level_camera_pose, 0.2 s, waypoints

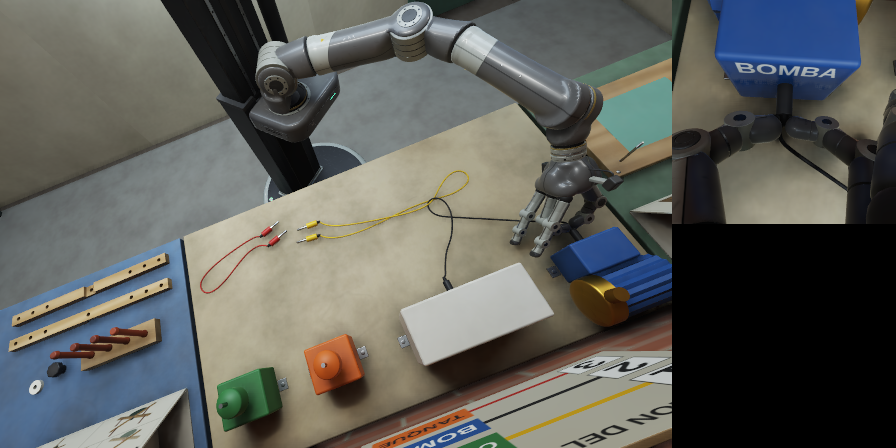R 425 721 262, 20 74 -64, -94 -3 -33, 3, tips 0 -14 155, 30 108 170, 0 12 159, -30 111 168. Base. Camera 761, -15 91 39, 99 16 0
R606680315520574436406497467003t500500500i500500500m500500500r500500500 B500500500

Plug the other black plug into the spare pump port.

R607680313520574436406496467000t500503500m500492497r500492505
